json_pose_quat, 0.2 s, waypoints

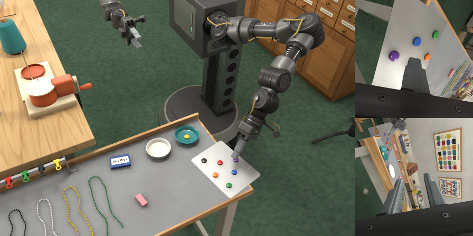R 442 177 191, -2 100 0, 0 0 100, 35. L 338 763 44, 61 24 -76, 70 28 66, 0. Camera 831 1289 946, -32 -62 -72, -89 46 0
{"right": {"position": [0.442, 0.177, 0.191], "rotation": [0.006, 0.007, -0.707, -0.707], "gripper": 0.035}, "left": {"position": [0.338, 0.763, 0.044], "rotation": [0.197, 0.525, 0.776, 0.289], "gripper": 0.000}}

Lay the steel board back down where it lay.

{"left": {"position": [0.354, 0.764, 0.040], "rotation": [0.173, 0.534, 0.788, 0.252]}}
